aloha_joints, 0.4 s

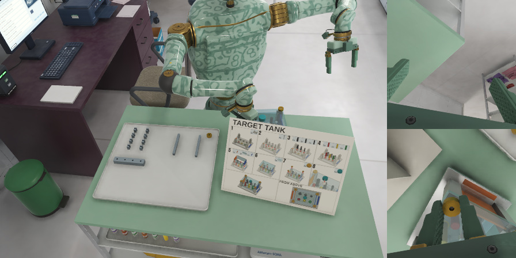R joints 96 27 -89 92 123 -109 -14, 510 -108 114, -1 0 -100, -91 -41 0, 22. L joints 133 85 -107 127 119 -102 74, 428 378 231, 38 0 -92, 0 100 0, 110. Torso joints 307. Base. Camera 1312 -477 1056, -67 13 -73, 28 96 -8
[2.313, 1.482, -1.871, 2.221, 2.081, -1.783, 1.297, 1.00, 1.675, 0.471, -1.553, 1.611, 2.154, -1.911, -0.238, 0.20, 0.307, 0.000, 0.000, 0.000]

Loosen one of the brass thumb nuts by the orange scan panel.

[2.313, 1.482, -1.871, 2.221, 2.081, -1.783, 1.297, 1.00, 1.683, 0.471, -1.562, 1.611, 2.156, -1.901, -0.190, 0.33, 0.307, 0.000, 0.000, 0.000]
